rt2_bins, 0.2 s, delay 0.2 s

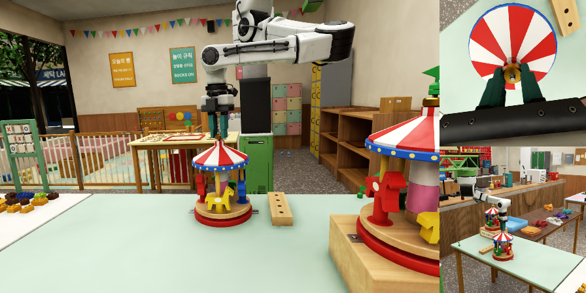R 592 -126 273, 0 0 -100, 35 94 0, 27. Base. Camera 1336 -18 382, -97 -14 -20, -13 99 -5

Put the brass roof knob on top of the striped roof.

0 128 128 128 128 128 39 255 128 128 128
